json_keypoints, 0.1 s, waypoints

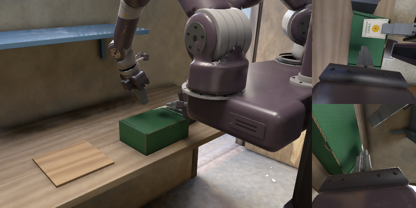R 438 -46 138, 94 6 -33, 33 3 94, 0. L 495 36 162, -3 -42 -91, -100 -3 4, 0. Base. Camera -309 658 538, 71 -60 -36, -64 -76 0
{"right": {"points": [324.9, -52.9, 178.6, 434.3, -46.1, 128.8, 441.1, -45.6, 148.0]}, "left": {"points": [498.6, 85.6, 271.1, 485.4, 35.4, 162.4, 505.4, 35.9, 161.6]}, "base": [0.0, 0.0, 0.000]}

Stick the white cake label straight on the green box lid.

{"right": {"points": [322.5, -0.3, 178.4, 431.7, 3.7, 127.8, 438.5, 4.1, 146.6]}, "left": {"points": [498.6, 85.4, 271.2, 485.6, 35.8, 162.3, 505.6, 36.4, 161.5]}, "base": [-0.3, 0.1, 0.000]}
